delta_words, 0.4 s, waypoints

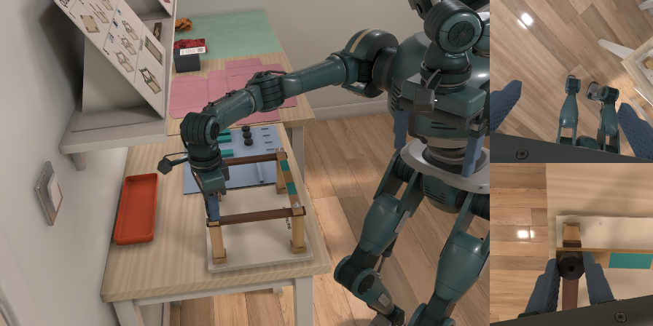R -128 676 855, 0 100 0, -35 0 94, 27. L 266 442 667, 0 100 0, -65 0 76, 110. Base. Camera 840, -4 55 84, 100 8 0

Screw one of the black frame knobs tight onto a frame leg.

R right 1 down 1 cw 51 close 27 L right 0 B500500500
